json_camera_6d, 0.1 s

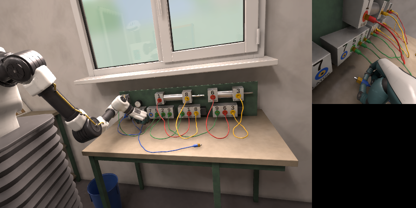R -79 131 1175, 16 80 58, 98 -9 -15, 1, tips 19 35 106, 19 56 107, 7 45 63, -10 44 55, -22 42 50. Base. Camera 478, -14 -95 -29
{"arm": {"position": [-0.079, 0.131, 1.175], "rotation": [0.069, -0.596, 0.800, 0.984, -0.091, -0.153], "gripper": 0.001, "thumb": [0.019, 0.035, 0.106], "index": [0.019, 0.056, 0.107], "middle": [0.007, 0.045, 0.063], "ring": [-0.010, 0.044, 0.055], "little": [-0.022, 0.042, 0.050]}, "base": [0.000, 0.000, 0.000]}

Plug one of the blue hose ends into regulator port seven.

{"arm": {"position": [-0.075, 0.147, 1.180], "rotation": [0.064, -0.601, 0.797, 0.983, -0.101, -0.155], "gripper": 0.000, "thumb": [0.022, 0.046, 0.099], "index": [0.021, 0.046, 0.101], "middle": [0.007, 0.045, 0.063], "ring": [-0.010, 0.044, 0.055], "little": [-0.021, 0.042, 0.050]}, "base": [0.000, 0.000, 0.000]}
